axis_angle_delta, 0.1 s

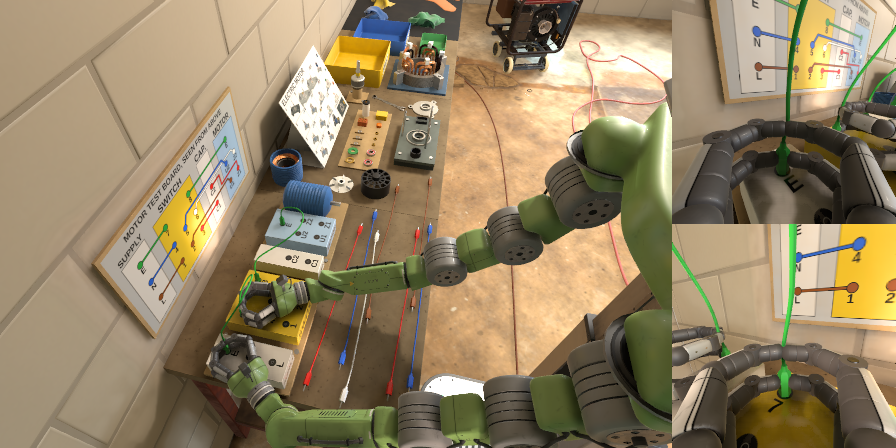R 782 29 99, 86 51 2, 51 -86 0, 0, tips 19 -7 131, 18 6 129, -18 11 132, -18 -11 131. L 782 127 99, 82 -57 2, -57 -82 -1, 0, tips 19 5 129, 18 -4 129, -18 -12 130, -18 11 130. Base. Camera 399 466 1042, 17 -63 -76, -97 -24 -1

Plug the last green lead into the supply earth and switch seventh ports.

right position: -0.4 -0.1 -2.3; rotation: -0.26 0.96 -0.07 1.7; thumb: 0.0 2.2 -2.2; index: 0.0 -3.1 -3.1; middle: 0.0 -3.8 -3.7; ring: 0.0 3.7 -3.6
left position: -0.4 0.0 -2.2; rotation: -0.06 1.00 0.00 1.7; gripper: 0.0; thumb: 0.0 -2.2 -1.9; index: 0.0 3.3 -3.3; middle: 0.0 3.4 -3.1; ring: 0.0 -3.3 -3.1
base: 0.0 0.0 0.0
